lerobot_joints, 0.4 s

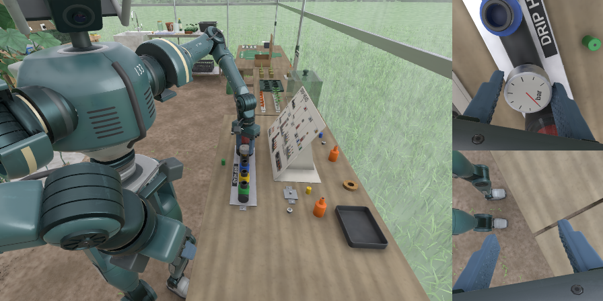R joints 123 59 -121 118 -57 63 -53, 381 -173 303, -6 43 -90, 99 16 1, 66. L joints 39 102 -79 126 -108 53 -68, 238 430 97, 1 0 -100, -98 17 -1, 52. Torso joints 497. Base. Camera 579 -326 648, -41 72 -56, 87 49 -1
{"right_j1.pos": 122.7, "right_j2.pos": 59.4, "right_j3.pos": -121.3, "right_j4.pos": 118.1, "right_j5.pos": -56.9, "right_j6.pos": 63.5, "right_j7.pos": -52.5, "right_grip.pos": 60, "left_j1.pos": 39.0, "left_j2.pos": 101.9, "left_j3.pos": -78.9, "left_j4.pos": 126.4, "left_j5.pos": -107.9, "left_j6.pos": 53.1, "left_j7.pos": -68.4, "left_grip.pos": 47, "t1.pos": 496.8, "forward.pos": 0.0, "left.pos": 0.0, "turn_left.pos": 0.0}

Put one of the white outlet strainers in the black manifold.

{"right_j1.pos": 122.7, "right_j2.pos": 59.5, "right_j3.pos": -121.3, "right_j4.pos": 118.1, "right_j5.pos": -56.9, "right_j6.pos": 63.5, "right_j7.pos": -52.5, "right_grip.pos": 60, "left_j1.pos": 39.4, "left_j2.pos": 102.8, "left_j3.pos": -78.1, "left_j4.pos": 127.1, "left_j5.pos": -106.7, "left_j6.pos": 54.0, "left_j7.pos": -69.2, "left_grip.pos": 53, "t1.pos": 496.9, "forward.pos": 0.1, "left.pos": 0.0, "turn_left.pos": 0.0}
